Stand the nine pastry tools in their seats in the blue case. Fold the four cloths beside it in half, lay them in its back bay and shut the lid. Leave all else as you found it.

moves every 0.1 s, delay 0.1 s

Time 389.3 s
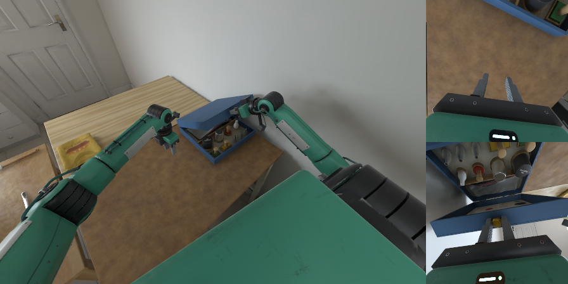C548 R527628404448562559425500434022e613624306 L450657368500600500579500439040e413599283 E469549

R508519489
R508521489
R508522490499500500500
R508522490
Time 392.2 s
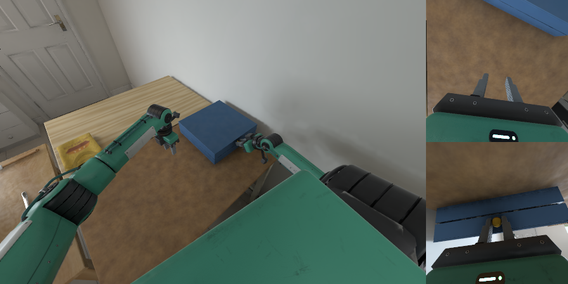C548 R536670393449564558425500434022e615632284 L450657368500600500579500439040e413599283 E469549

R501503499
R501504499
R500499499500500500500
hold
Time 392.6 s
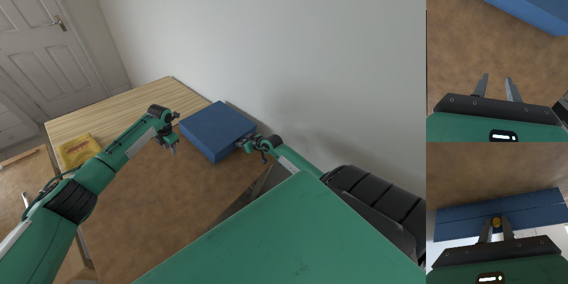C548 R536670393449563558425500434022e615632284 L450657369500600500579500439040e413599283 E469549

hold
hold
hold
hold
R500499499500500499529
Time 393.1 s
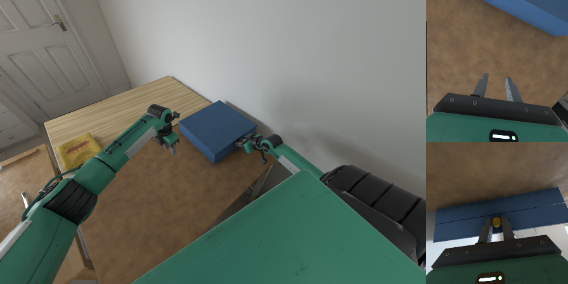C548 R536670393449564558425500434022e615632283 L450657368500600500579500439040e413599283 E469549

hold
hold
hold
hold
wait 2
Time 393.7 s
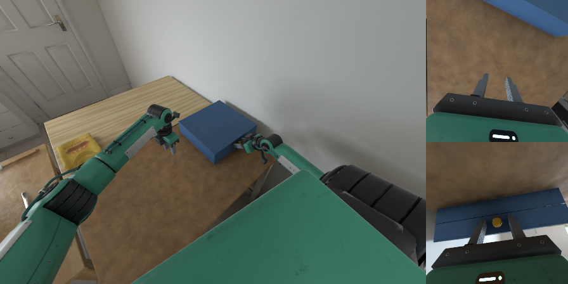C548 R536670393450564558425500434051e615632283 L450657368500600500579500439040e413599283 E469549

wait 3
R500499499
R500499500
hold
hold
R502495496500500500516 L500496496500500500507
R505492493500500500540 L501494493500500500519
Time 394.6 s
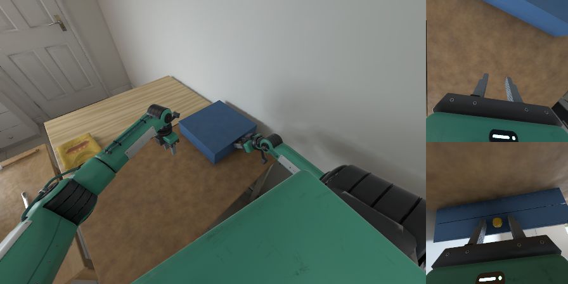C548 R537670393450564558425500434051e616632283 L450656368500600500579500439043e412599283 E469549

R507489490500500500540 L501491490
R508487488500500500539 L501490488500500500512
R508486489 L501489487
R507485490 L502490487500500500512
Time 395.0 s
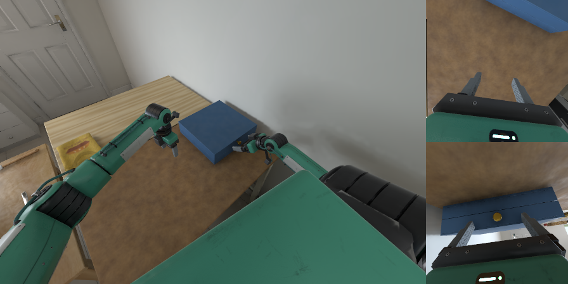C548 R540665389450564558425500434110e619630281 L451653364500600500579500439071e410600281 E469549

R507483491 L502490487
R506482492 L502489487500500500512
R505481493 L502489487
R504481493 L502490487500500500510
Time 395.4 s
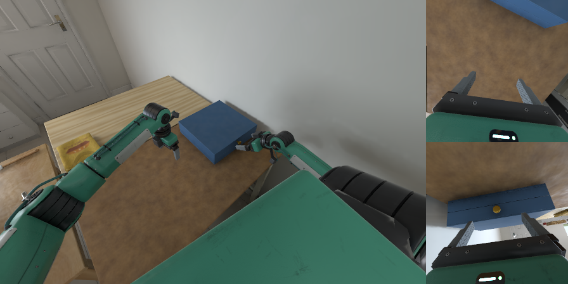C548 R543657386450564558425500434110e624626278 L452648359500600500580500439095e405601279 E469549

R504483493 L502490489
R504485494 L501491490500500499505
R503489495 L500493491
R502491496 L500495493
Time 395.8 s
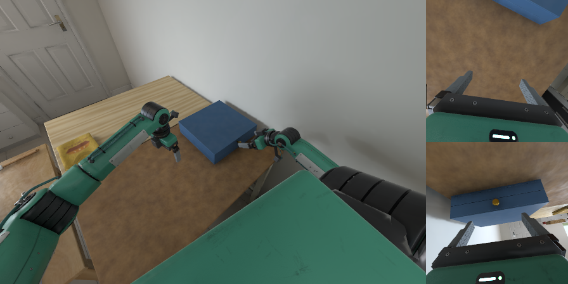C548 R545651384450564558425500434110e626623276 L452645355500600500580500440110e402601277 E469549

hold
R500497499
R500498499
hold
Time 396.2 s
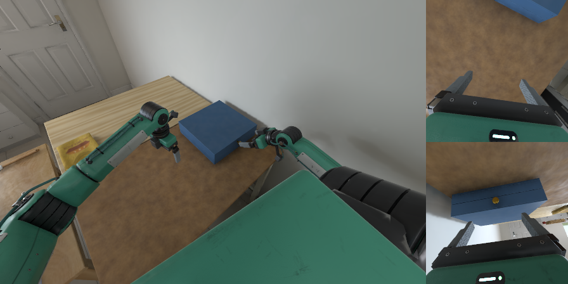C548 R545650384450564558425500434110e626623276 L452644354500600500580500439110e402601277 E469549

hold
hold
hold
hold
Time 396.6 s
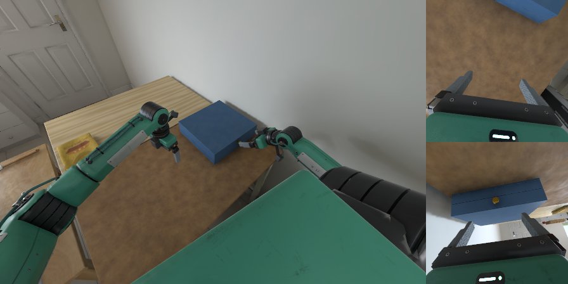C548 R545650383450564558425500434110e627623276 L452644354500600500580500439110e402601277 E469549

hold
hold
hold
hold
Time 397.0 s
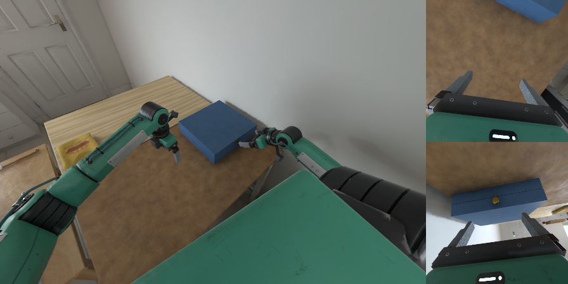C548 R545650383450564558425500434110e627623276 L452644354500600500580500439110e402601277 E469549

done
